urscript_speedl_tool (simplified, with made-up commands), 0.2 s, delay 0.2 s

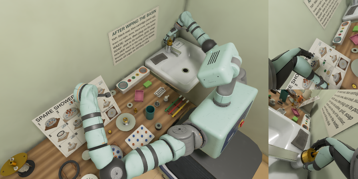R 253 803 1068, -1 100 0, -95 -1 -30, 47, tips 12 9 105, 20 69 105, 5 69 106. L -222 655 437, 0 100 0, 40 0 -92, 81, tips 13 10 103, 18 -89 104, 3 -90 105. Base. Camera 968, -3 80 60, 100 4 0

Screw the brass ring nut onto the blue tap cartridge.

right: speedl(in_tool([0.000, 0.000, 0.000, 0.00, 0.00, 0.00]), a=5)
right: rq_move(140)
right: set_thumb([0.000, 0.023, 0.000])
right: set_index([0.000, -0.019, 0.000])
right: set_middle([0.000, -0.023, 0.000])
left: speedl(in_tool([0.000, 0.000, 0.000, 0.00, 0.00, 0.00]), a=5)
left: rq_move(0)
left: set_thumb([0.000, 0.000, 0.000])
left: set_index([0.000, 0.000, 0.000])
left: set_middle([0.000, 0.000, 0.000])
set_base([0.000, 0.000, 0.00])
